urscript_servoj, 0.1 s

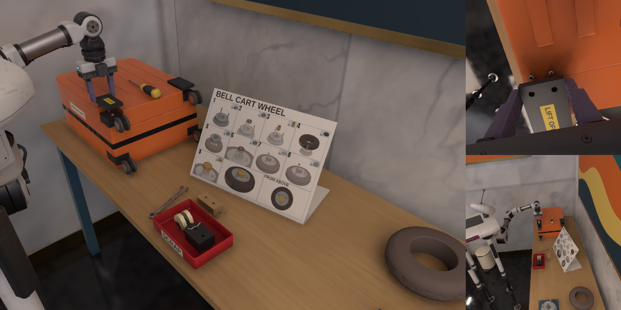R joints -59 105 78 85 75 103 -91, 768 136 248, 0 0 -100, 88 -47 0, 55. Torso joints 565. Base. Camera -142 -635 745, 79 28 -55, 33 -94 0
servoj([-1.0297, 1.8304, 1.3653, 1.4893, 1.3174, 1.7919, -1.5926])
rq_move(127)
set_torso([0.565])
set_base([0.000, 0.000, 0.0000])

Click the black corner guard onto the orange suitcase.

servoj([-1.0301, 1.8262, 1.3700, 1.4833, 1.3228, 1.7882, -1.5845])
rq_move(150)
